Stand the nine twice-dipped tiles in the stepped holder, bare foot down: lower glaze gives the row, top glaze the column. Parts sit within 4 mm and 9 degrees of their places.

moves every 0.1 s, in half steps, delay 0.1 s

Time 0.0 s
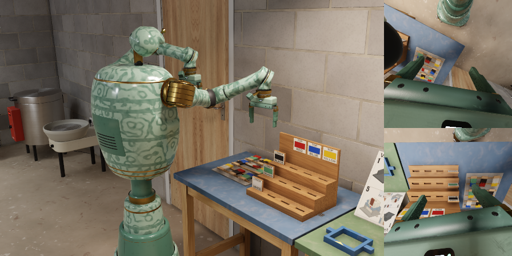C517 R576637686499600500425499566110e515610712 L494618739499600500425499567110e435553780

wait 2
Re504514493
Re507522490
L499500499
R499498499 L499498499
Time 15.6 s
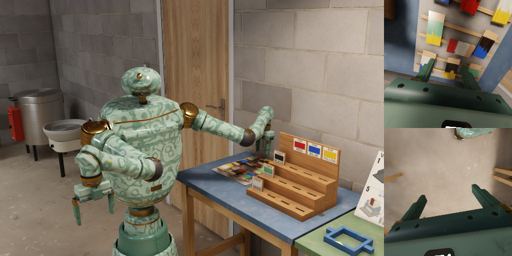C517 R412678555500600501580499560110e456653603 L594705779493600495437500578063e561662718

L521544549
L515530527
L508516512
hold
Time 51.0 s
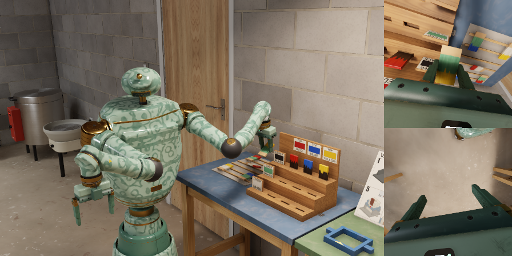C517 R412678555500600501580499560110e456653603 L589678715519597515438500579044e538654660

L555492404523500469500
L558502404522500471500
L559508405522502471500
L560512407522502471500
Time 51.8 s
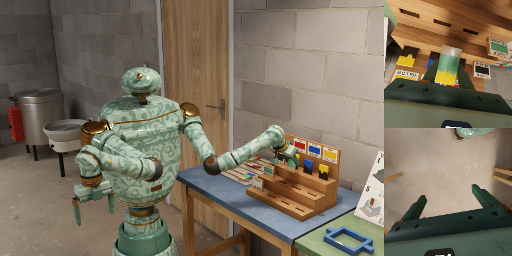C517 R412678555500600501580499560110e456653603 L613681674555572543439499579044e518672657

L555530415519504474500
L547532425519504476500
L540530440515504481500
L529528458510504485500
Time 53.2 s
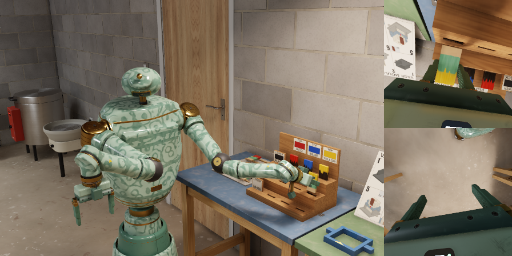C517 R412678555500600501580499560110e456653603 L627694651572547551442500581044e527672662

L500502503506500492500
L501506504510502485500
L501516504509502486500
L501524504504502490500
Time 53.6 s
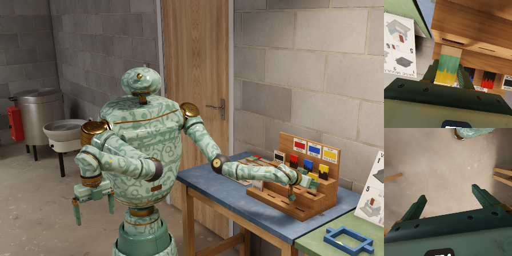C517 R412678555500600501580499560110e456653603 L627695652575540553442500582044e527674664

L500526503
L499526501501500499500
L499518501
L500512500
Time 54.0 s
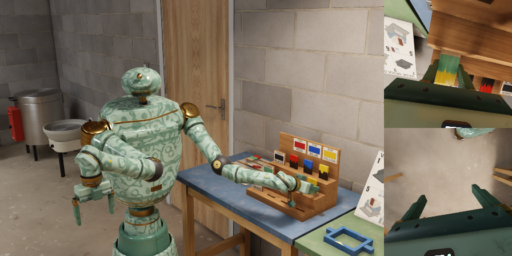C517 R412678555500600501580499560110e456653603 L627700652576537553442500582044e527676666

hold
hold
L499498501
hold
L499500501500500500516
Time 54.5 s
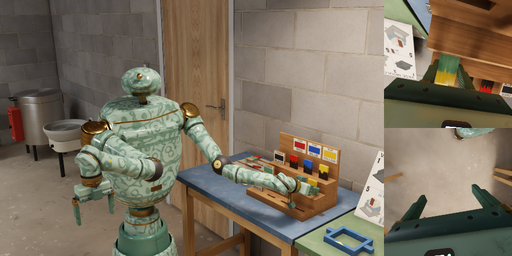C517 R412678555500600501580499560110e456653603 L627701652576537553442500582044e528676666

hold
hold
hold
L497496500500500500503
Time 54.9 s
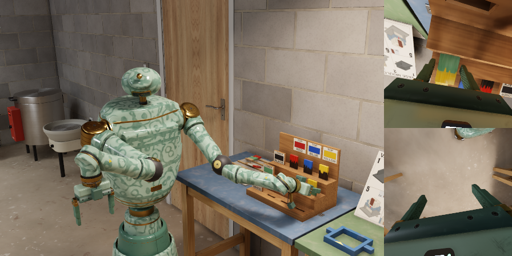C517 R412678555500600501580499560110e456653603 L627702652576537553442500582060e528676666

L485488493
L469474488498500504500
L453454495493498513500
L443440513485496519500
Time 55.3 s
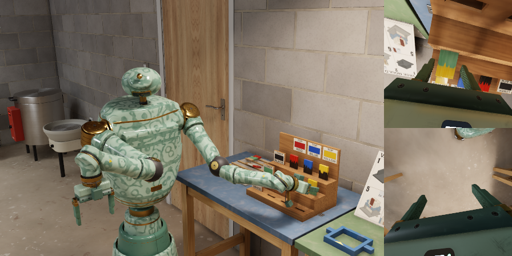C517 R412678555500600501580499560110e456653603 L623698650575539553443500582063e525677664

L447442537481496526500
L458450557479496531500
L467460570478496532500
L470466576477496531500e506486492
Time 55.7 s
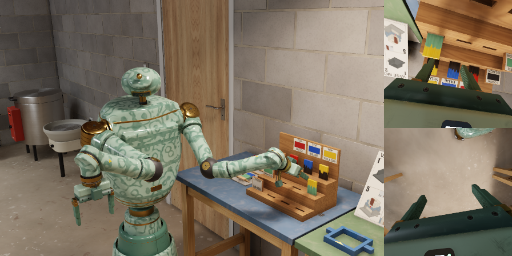C517 R412678555500600501580499560110e456653603 L613687658565560547441500581063e515677659

L470472584477496531500e516484496
L468478591477496531500e523474492
L466484595475496532500
L464488598477498533500
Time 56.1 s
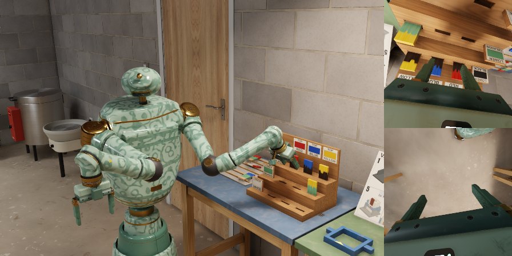C517 R412678555500600501580499560110e456653603 L607682676549579536440501580063e516673657

L459494599478498532500
L455500601477496531500
L452506601475496532500
L451510596475498532500
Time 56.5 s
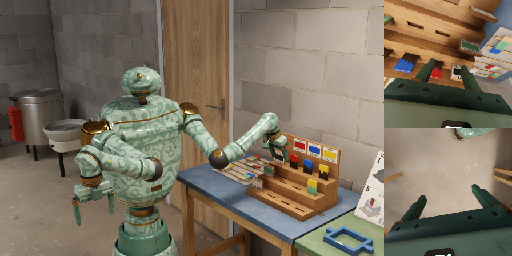C517 R412678555500600501580499560110e456653603 L599681696530593522438501579063e524665655

L448516593475498532500
L444522589477498531500
L441530583477498531500
L439538578475498532500
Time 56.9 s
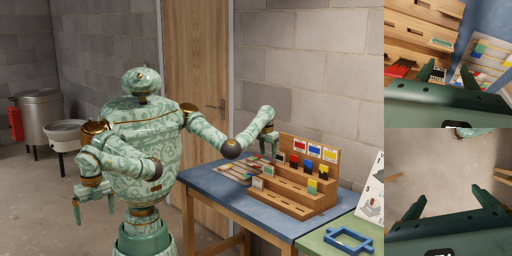C517 R412678555500600501580499560110e456653603 L588685715508599506438501578063e537656660

L440548571475500532500
L443556565477502531500
L445564558477502531500
L446570554478502529500
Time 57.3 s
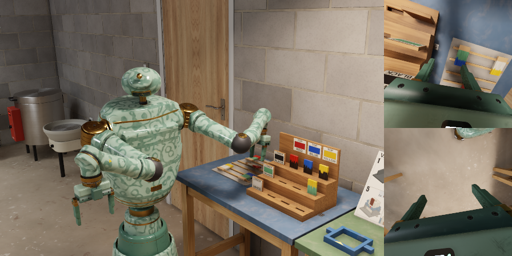C517 R412678555500600501580499560110e456653603 L576696730486598488438500578063e549653672

L456572547481502524500
L469568537485502519500
L484552524490502512500
L495534513
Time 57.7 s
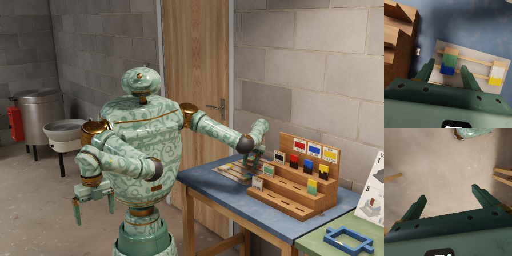C517 R412678555500600501580499560110e456653603 L568711739469592476439500579063e555659685

L500516506
L500506503501500501500
hold
hold
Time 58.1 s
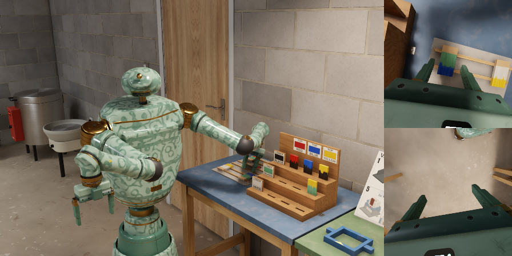C517 R412678555500600501580499560110e456653603 L568714740467591475439500579063e556661688

hold
L494516497
L492534494
L490542493
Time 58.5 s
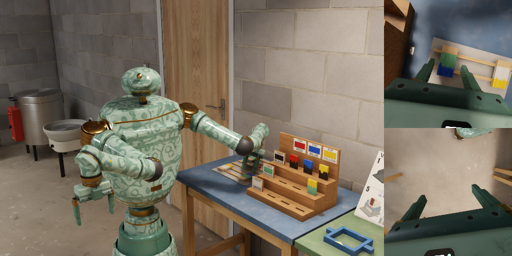C517 R412678555500600501580499560110e456653603 L567717740467591475439500579063e555662688

L492538494
L494528497
L496516498
hold
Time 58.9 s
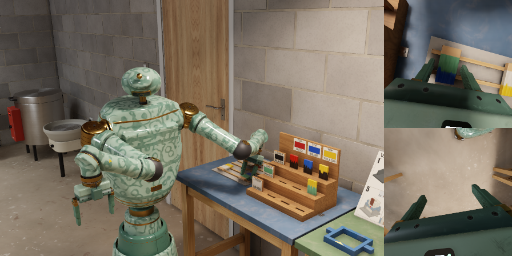C517 R412678555500600501580499560110e456653603 L566724739467591475439500579063e553667688

L499502501
L500500500500502500472
hold
hold
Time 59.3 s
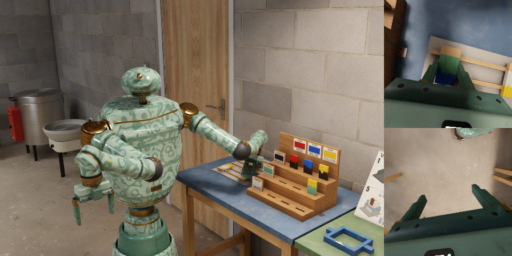C517 R412678555500600501580499560110e456653603 L566725738467591475440500580044e552668688

hold
L500494503
L501478501500500497500
L501454499502500496500
L507426493506500492500
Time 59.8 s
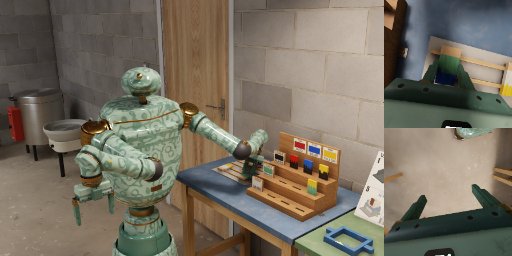C517 R412678555500600501580499560110e456653603 L566723739468591476440500580044e553667687

L516404488512500486500e501460460
L525400479518500478500
L530406471522500474500
L536416466522500471500
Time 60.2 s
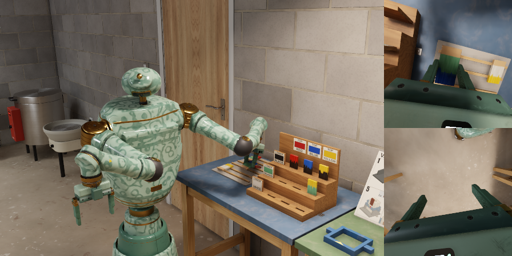C517 R412678555500600501580499560110e456653603 L569705736478596483440500580044e552659680

L541426464523502469500
L543436462523502469500
L545442454522500468500
L548448449523500467500
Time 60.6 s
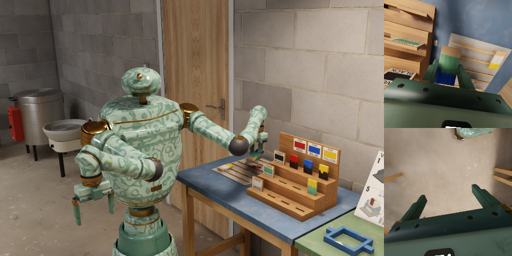C517 R412678555500600501580499560110e456653603 L577689729499600500441499580044e545655668

L551456443525500468500e442530462
L553466439523500469500e439540470
L555474434522502468500
L557482429523502467500
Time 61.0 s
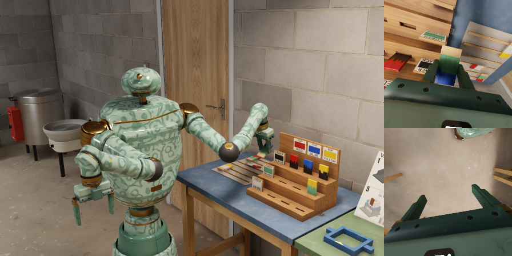C517 R412678555500600501580499560110e456653603 L588680716522596517440499580044e533660659

L557492424523500467500
L557500418523500467500
L556508417523502467500
L550516414523502467500e454560521
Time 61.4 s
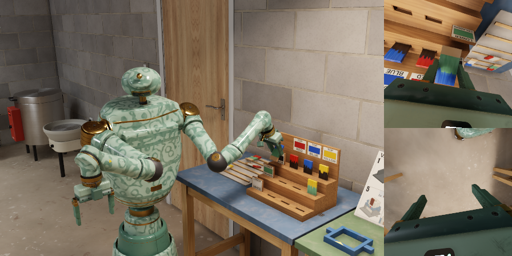C517 R412678555500600501580499560110e456653603 L600677700543584533440500580044e521670657

L545524413523502467500e463558527
L539532413523502469500e470550529
L535536417522502471500
L527536433519502474500
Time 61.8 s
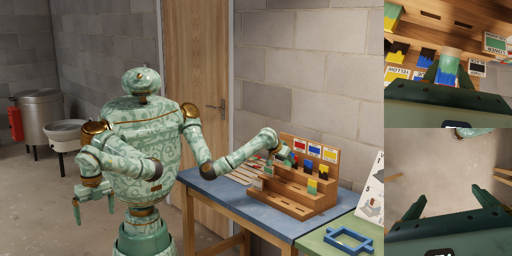C517 R412678555500600501580499560110e456653603 L608681684559568544441500581044e513681662

L520536448515502478500
L514532468510502485500
L509526480507502490500
L506520492
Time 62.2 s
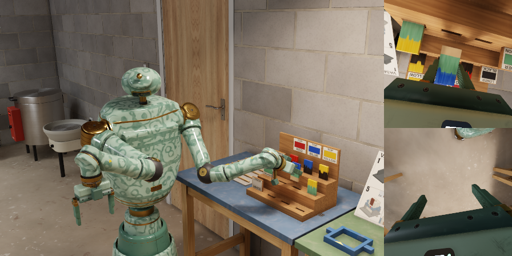C517 R412678555500600501580499560110e456653603 L614689670570550551442500581044e511686666

L503514497501500499500
L501506501
L500502503
hold
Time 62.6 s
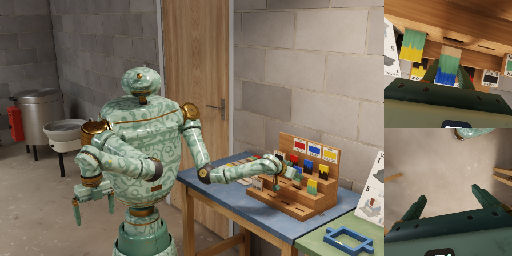C517 R412678555500600501580499560110e456653603 L614693668572547551442500581044e511687667

hold
hold
L501506504503500492500
L504514507507500485500
L503522506
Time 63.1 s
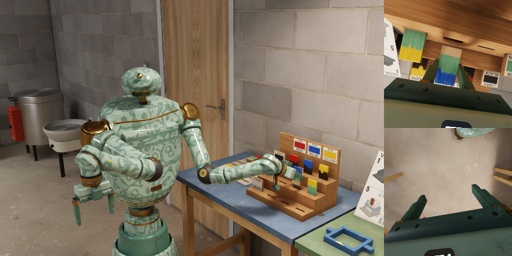C517 R412678555500600501580499560110e456653603 L615693669572546552442500581044e511688668

L500526503503500494500
L499526501
L499526501
L501522501
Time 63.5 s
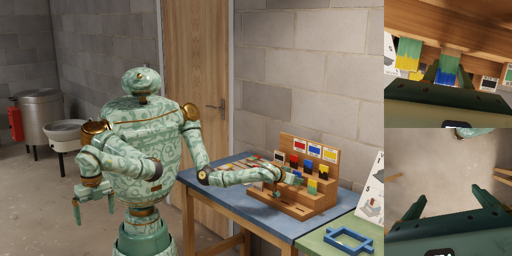C517 R412678555500600501580499560110e456653603 L615698669575540553442501581044e510691671

L501512501
hold
L499502501
hold
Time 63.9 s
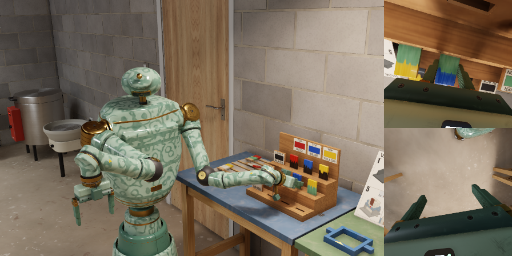C517 R412678555500600501580499560110e456653603 L615702669575540553442501581044e510691672

hold
L501498501500500500516
hold
hold
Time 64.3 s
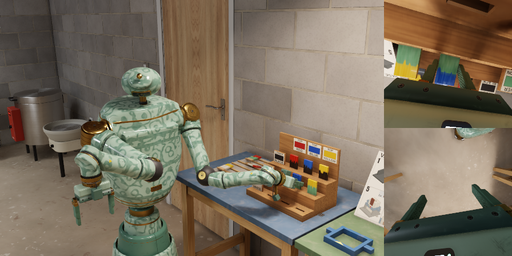C517 R412678555500600501580499560110e456653603 L615702669575540553442501581060e510691672

hold
L496496498500500500503
L485486493501500501500
L469472488500502503500
